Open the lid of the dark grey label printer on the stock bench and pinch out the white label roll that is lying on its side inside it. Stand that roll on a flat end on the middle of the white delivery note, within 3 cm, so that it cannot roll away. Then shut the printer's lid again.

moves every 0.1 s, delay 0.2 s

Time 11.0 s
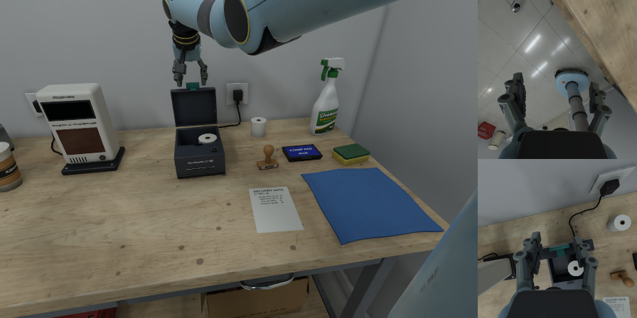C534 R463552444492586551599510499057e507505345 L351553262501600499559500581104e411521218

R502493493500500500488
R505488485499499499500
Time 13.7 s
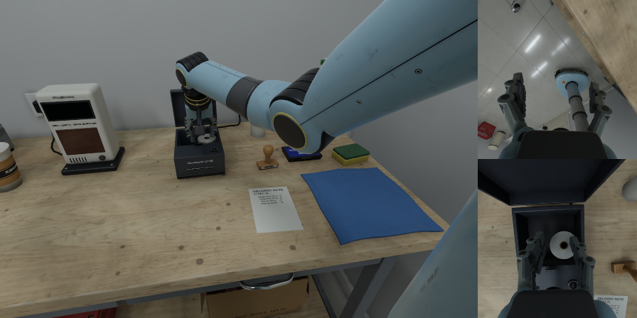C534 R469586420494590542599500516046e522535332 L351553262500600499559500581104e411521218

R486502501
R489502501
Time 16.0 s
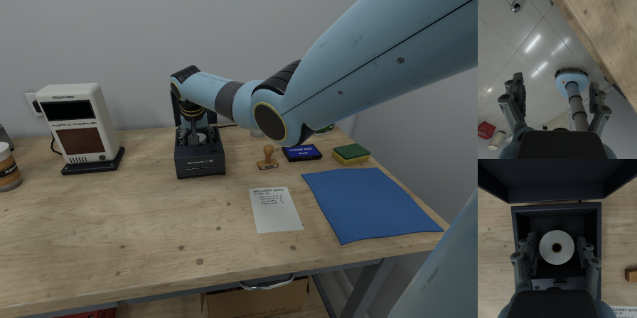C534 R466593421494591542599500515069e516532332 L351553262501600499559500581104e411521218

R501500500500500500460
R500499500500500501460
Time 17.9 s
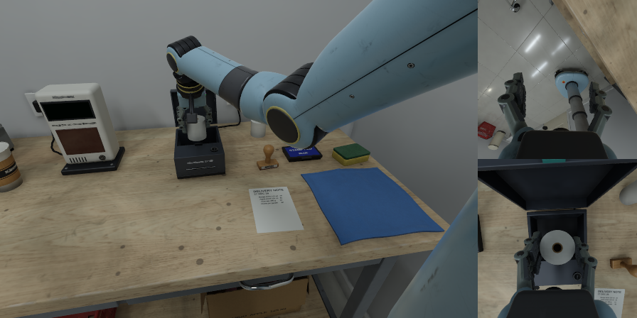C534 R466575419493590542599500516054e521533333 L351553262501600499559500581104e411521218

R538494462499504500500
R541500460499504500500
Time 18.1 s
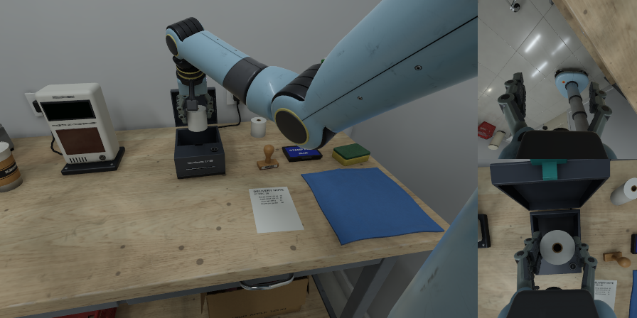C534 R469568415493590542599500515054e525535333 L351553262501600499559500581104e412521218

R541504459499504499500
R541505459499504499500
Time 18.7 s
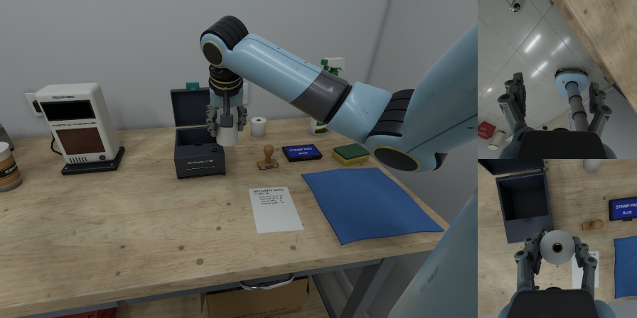C534 R492568391496590543600500508054e560540327 L351553262501600499559500581104e411521218

R539508460499504500500
R537513462499503499500
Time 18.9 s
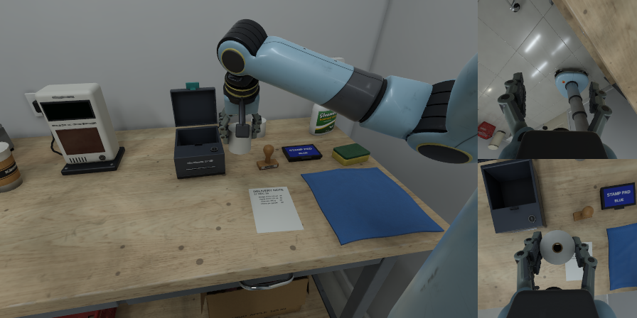C534 R499569382497590543600501505054e573535326 L351553262501600499559500581104e411521218

R532523467499503499500
R526532472
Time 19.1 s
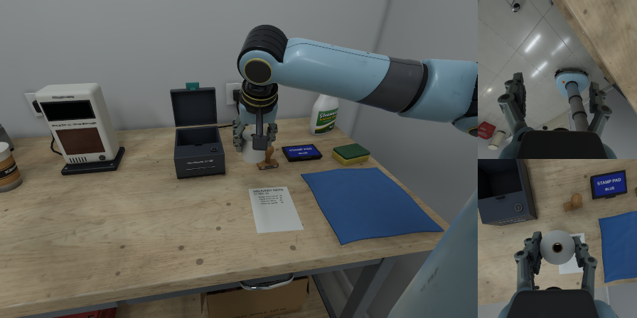C534 R507571374498590544600501503054e585526327 L351553262501600499559500581104e411521218

R519539480499502500500
R512541487
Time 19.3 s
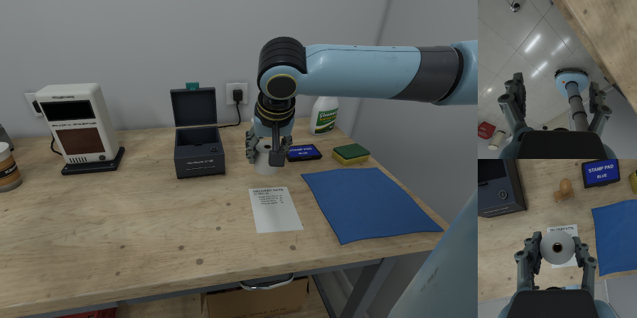C534 R513575367500590543600500501054e592519327 L351553262501600499559500581104e411521218

R506536493
R502527496
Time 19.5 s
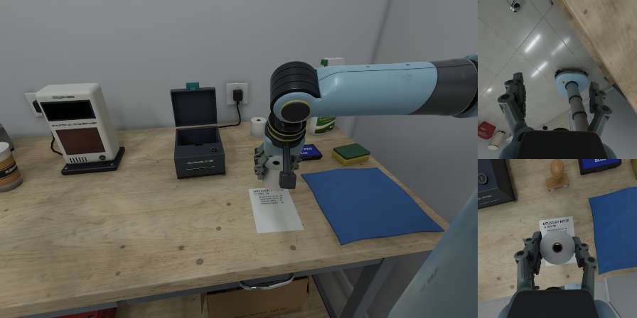C534 R517583363500590543600500500054e595522322 L351553262501600499559500581104e411521218

R500514499
R500505500500500500500
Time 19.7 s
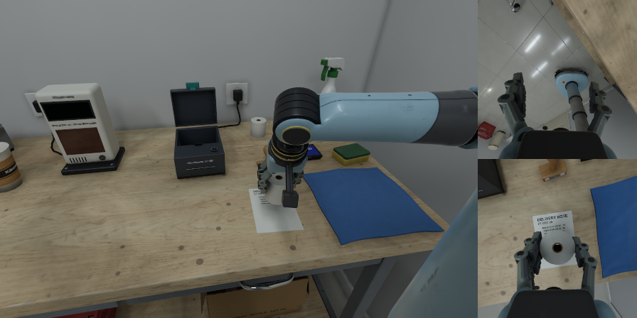C534 R519591361500591542600500499054e595529314 L351553262501600499559500581104e411521218

hold
hold
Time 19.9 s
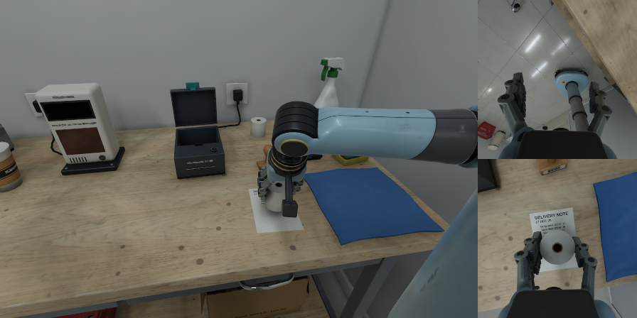C534 R519595361500590543600500499054e594533311 L351553262501600499559500581104e411521218

hold
R500500499
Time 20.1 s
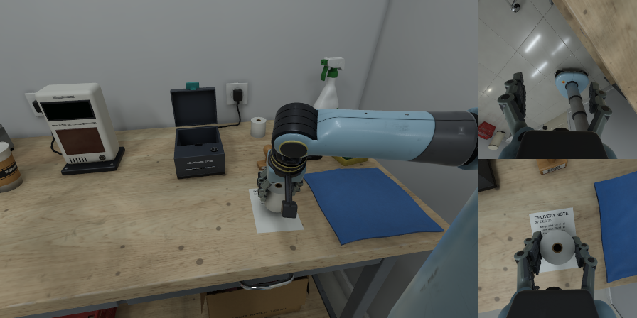C534 R519595361500591542600500499054e594533311 L351553262501600499559500581104e411521218

R500502499
R500505500
R500505500
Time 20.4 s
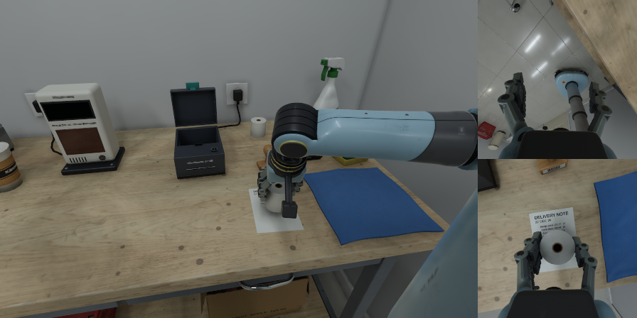C534 R519595361500591542600500499054e594533311 L351553262501600499559500581104e411521218

R500506499
R501506499
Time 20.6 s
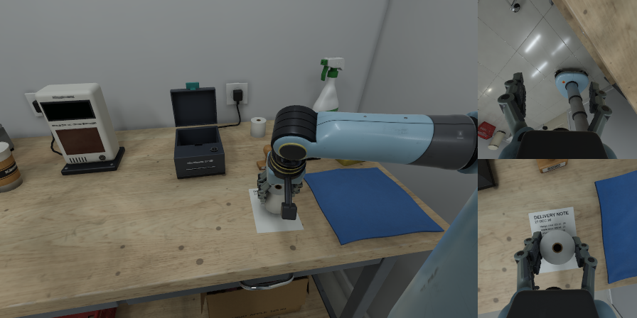C534 R519596362500591543600500499054e593534310 L351553262501600499559500581104e411521218

R501506499
R500499500
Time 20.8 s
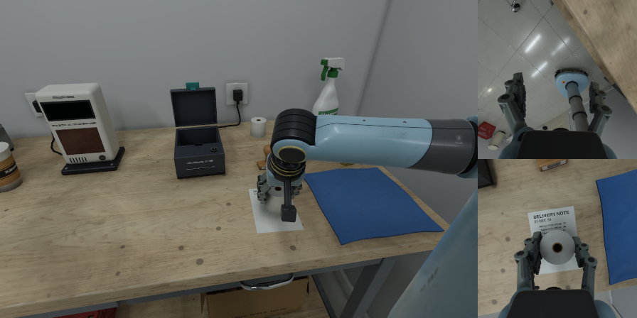C534 R519598361500591542600500499054e593535309 L351553262501600499559500581104e411521218

hold
R500499500
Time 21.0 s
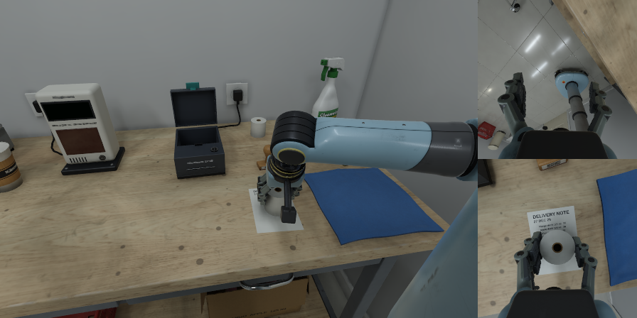C534 R519598362500590543600500499054e592536308 L351553262501600499559500581104e411521218

hold
hold
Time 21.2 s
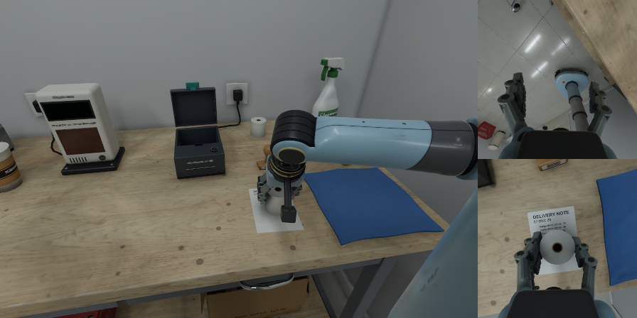C534 R519598362500591543600500499054e593535308 L351553262501600499559500581104e411521218

hold
R500500500500500500526
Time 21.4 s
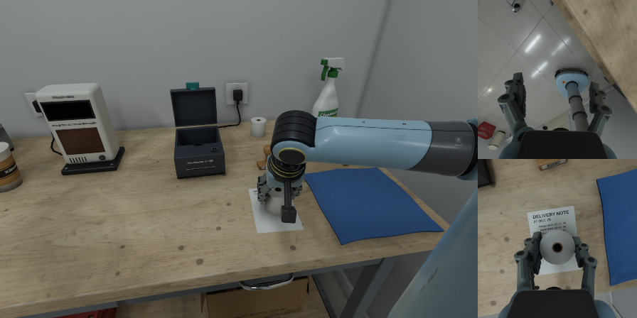C534 R519598361500590543600500499054e593535308 L351553262501600499559500581104e411521218

hold
hold
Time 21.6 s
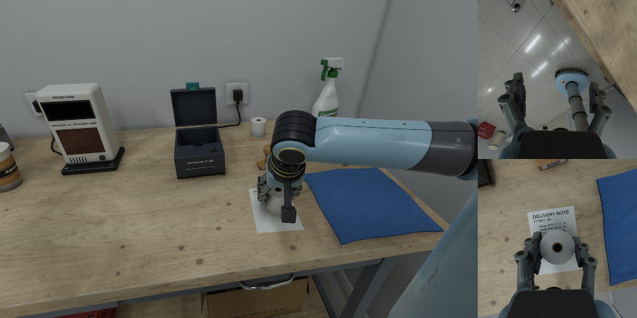C534 R519598361500590543600500499054e593535308 L351553262501600499559500581104e411521218

hold
hold
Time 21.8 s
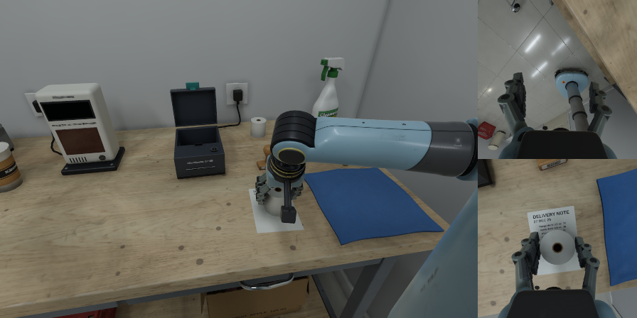C534 R519598362500590543600500499069e592535308 L351553262501600499559500581104e411521218

hold
hold
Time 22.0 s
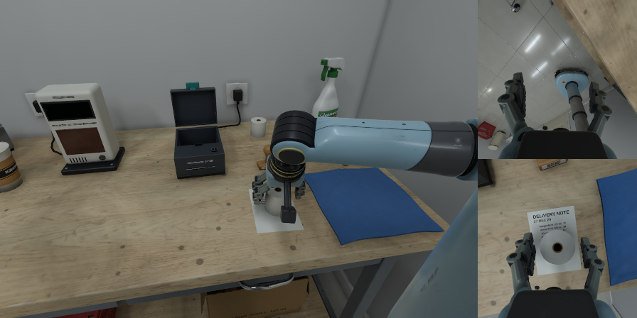C534 R519598362500590543600500499080e592535308 L351553262501600499559500581104e411521218

hold
R500487496
R500474492500500500478
R498459491
R493452495
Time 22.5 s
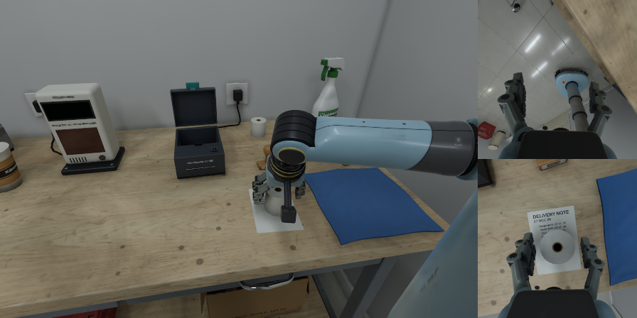C534 R519597361500591543600500499080e593534309 L351553262501600499559500581104e411521218

R484456511501500501500
R475466529
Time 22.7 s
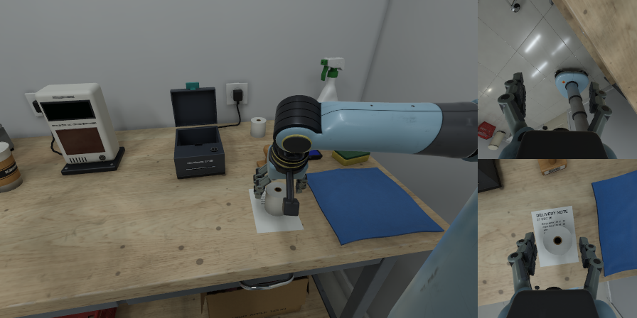C534 R518589359500590543600500499071e595529314 L351553262501600499559500581104e411521218

R469475542501500501500
R467479545501500502500
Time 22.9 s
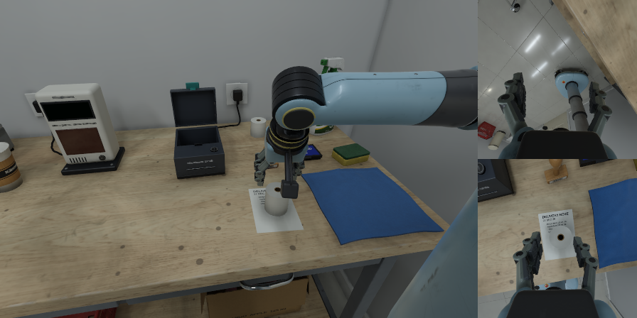C534 R516580360500590543600501499058e595522322 L351553262500600499559500581104e411521218

R467481545502500502500
R468481545502500502500
